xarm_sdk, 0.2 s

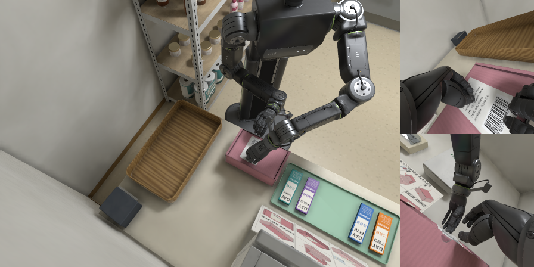R 403 -134 116, 74 -54 -40, 32 -24 92, 17, tips 12 24 104, 17 54 105, 3 54 105, -10 55 102, -23 56 92. L 480 -186 98, -14 -8 -99, -42 91 -2, 4, tips 12 -31 105, 17 -47 105, 3 -47 105, -11 -49 103, -23 -50 92. Base. Camera 898 -355 1162, -45 -3 -89, 8 99 -7
right.set_servo_cartesian([403.5, -134.3, 116.0, 113.7, -0.5, 53.9])
right.set_gripper_position(182)
right.move_thumb(12.2, 24.2, 104.1)
right.move_index(17.5, 53.8, 105.3)
right.move_middle(3.3, 54.2, 104.9)
right.move_ring(-10.4, 54.7, 102.0)
right.move_little(-23.0, 56.2, 92.0)
left.set_servo_cartesian([479.5, -185.8, 98.5, -179.1, -9.3, -155.3])
left.set_gripper_position(39)
left.move_thumb(12.0, -30.6, 104.5)
left.move_index(17.4, -47.1, 105.0)
left.move_middle(3.4, -46.8, 105.1)
left.move_ring(-10.7, -49.5, 102.6)
left.move_little(-23.1, -50.0, 91.8)
base.move(0.0, 0.0, 0.0)

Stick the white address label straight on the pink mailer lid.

right.set_servo_cartesian([397.7, -126.6, 109.9, 113.9, -0.5, 53.9])
right.set_gripper_position(185)
right.move_thumb(12.5, 23.4, 103.7)
right.move_index(17.4, 53.8, 105.3)
right.move_middle(3.3, 53.6, 104.9)
right.move_ring(-10.4, 54.1, 102.0)
right.move_little(-22.9, 56.4, 92.0)
left.set_servo_cartesian([480.6, -183.9, 96.4, -179.9, -10.0, -155.6])
left.set_gripper_position(132)
left.move_thumb(12.2, -30.7, 104.6)
left.move_index(17.3, -47.7, 105.4)
left.move_middle(2.4, -65.8, 111.1)
left.move_ring(-11.7, -59.5, 105.6)
left.move_little(-23.2, -50.7, 91.8)
